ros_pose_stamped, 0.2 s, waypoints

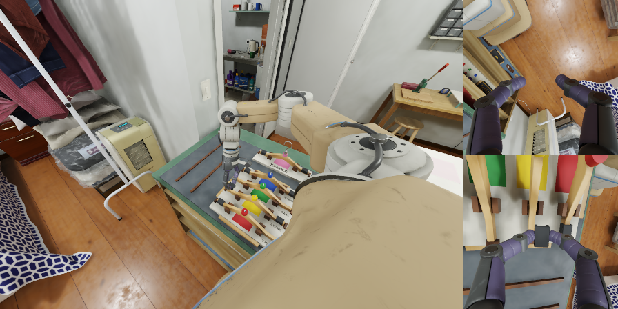R 335 -361 102, -19 18 -96, -12 97 21, 14, tips 0 -14 145, 0 16 146. L 375 249 228, 0 0 -100, 39 92 0, 41, tips 0 29 146, 0 -29 146. Base. Head -48 43. Camera 72 -64 650, 49 -55 -68, -75 -67 0
right_pose: {position: {x: 0.3351, y: -0.3606, z: 0.1019}, orientation: {x: 0.072, y: -0.988, z: -0.100, w: 0.090}}
right_gripper: {position: 0.0137}
right_thumb: {thumb_x: 0.0000, thumb_y: -0.0143, thumb_z: 0.1448}
right_index: {index_x: 0.0000, index_y: 0.0160, index_z: 0.1457}
left_pose: {position: {x: 0.3747, y: 0.2487, z: 0.2279}, orientation: {x: -0.201, y: -0.980, z: -0.002, w: 0.003}}
left_gripper: {position: 0.0413}
left_thumb: {thumb_x: 0.0000, thumb_y: 0.0290, thumb_z: 0.1458}
left_index: {index_x: 0.0000, index_y: -0.0288, index_z: 0.1463}
base: {forward: 0.0000, left: 0.0000, turn_left: 0.000}
head: {pan: -0.842, tilt: 0.749}

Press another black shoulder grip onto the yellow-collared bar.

right_pose: {position: {x: 0.3516, y: -0.3640, z: 0.0919}, orientation: {x: 0.050, y: -0.991, z: -0.006, w: 0.121}}
right_gripper: {position: 0.0000}
right_thumb: {thumb_x: 0.0000, thumb_y: 0.0153, thumb_z: 0.1276}
right_index: {index_x: 0.0000, index_y: -0.0270, index_z: 0.1167}
left_pose: {position: {x: 0.3755, y: 0.2500, z: 0.2271}, orientation: {x: -0.202, y: -0.979, z: 0.002, w: 0.003}}
left_index: {index_x: 0.0000, index_y: -0.0294, index_z: 0.1462}
base: {forward: 0.0003, left: 0.0002, turn_left: -0.001}
